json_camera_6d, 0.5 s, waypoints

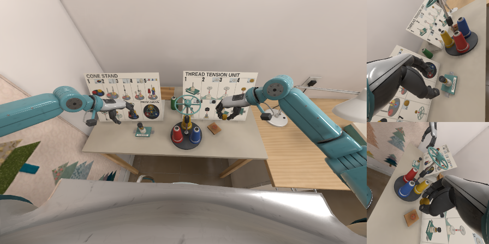R 190 -26 557, 0 55 83, -90 -36 23, 18, tips 16 30 124, 24 63 126, 6 64 125. L -282 -21 592, 0 55 83, -68 61 -40, 52, tips 15 -13 125, 23 -80 126, 6 -81 125. Base. Head 3 56. Camera 1533, 0 -55 -83
{"right": {"position": [0.190, -0.026, 0.557], "rotation": [-0.426, 0.754, -0.500, -0.905, -0.356, 0.234], "gripper": 0.018, "thumb": [0.016, 0.030, 0.124], "index": [0.024, 0.063, 0.126], "middle": [0.006, 0.064, 0.125]}, "left": {"position": [-0.282, -0.021, 0.592], "rotation": [0.731, 0.570, -0.376, -0.683, 0.609, -0.403], "gripper": 0.052, "thumb": [0.015, -0.013, 0.125], "index": [0.023, -0.080, 0.126], "middle": [0.006, -0.081, 0.125]}, "base": [0.000, 0.000, 0.000], "head": [0.050, 0.986]}

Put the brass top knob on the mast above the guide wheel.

{"right": {"position": [0.097, -0.104, 0.490], "rotation": [-0.010, 0.835, -0.551, -1.000, -0.008, 0.006], "gripper": 0.004, "thumb": [0.016, 0.041, 0.121], "index": [0.023, 0.059, 0.124], "middle": [0.006, 0.058, 0.123]}, "left": {"position": [-0.282, -0.021, 0.592], "rotation": [0.731, 0.570, -0.376, -0.683, 0.610, -0.402], "gripper": 0.052, "thumb": [0.015, -0.013, 0.124], "index": [0.023, -0.080, 0.126], "middle": [0.006, -0.081, 0.125]}, "base": [0.000, 0.000, 0.000], "head": [0.050, 0.986]}
